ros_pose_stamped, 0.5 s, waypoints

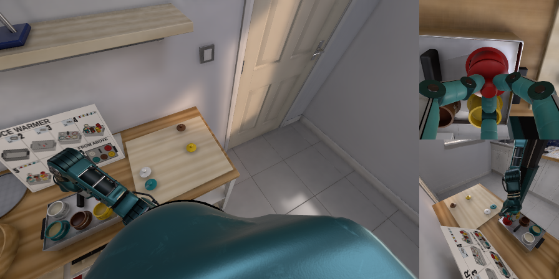R 481 293 978, -2 -3 -100, -46 -89 4, 11, tips 0 -15 151, 12 7 152, -11 7 152. Base. Camera 95 -32 1606, 52 -26 -82, -45 -89 0
pose: {position: {x: 0.4811, y: 0.2929, z: 0.9782}, orientation: {x: 0.972, y: -0.234, z: -0.005, w: 0.017}}
gripper: {position: 0.0115}
thumb: {thumb_x: 0.0000, thumb_y: -0.0149, thumb_z: 0.1511}
index: {index_x: 0.0121, index_y: 0.0070, index_z: 0.1519}
middle: {middle_x: -0.0115, middle_y: 0.0066, middle_z: 0.1519}
base: {forward: 0.0000, left: 0.0000, turn_left: 0.000}

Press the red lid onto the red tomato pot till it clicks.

pose: {position: {x: 0.4808, y: 0.2930, z: 0.9685}, orientation: {x: 0.971, y: -0.237, z: -0.006, w: 0.018}}
gripper: {position: 0.0200}
thumb: {thumb_x: 0.0000, thumb_y: 0.0093, thumb_z: 0.1359}
index: {index_x: -0.0198, index_y: -0.0114, index_z: 0.1259}
middle: {middle_x: 0.0203, middle_y: -0.0116, middle_z: 0.1260}
base: {forward: 0.0000, left: 0.0000, turn_left: 0.001}
